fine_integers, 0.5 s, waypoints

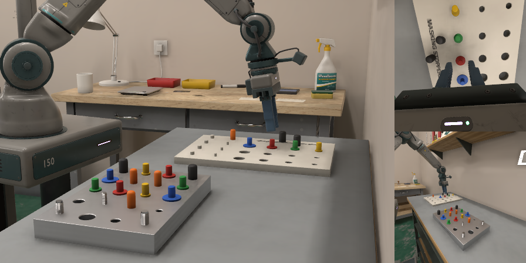R 575 245 72, 18 3 -98, 15 -99 0, 31. Camera 941 -878 315, -44 87 -22, 89 45 0
57459,24503,7239,-31080,-2353,-2823,3130

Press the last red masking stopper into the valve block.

57469,24491,4621,-31037,-2358,-2851,3130
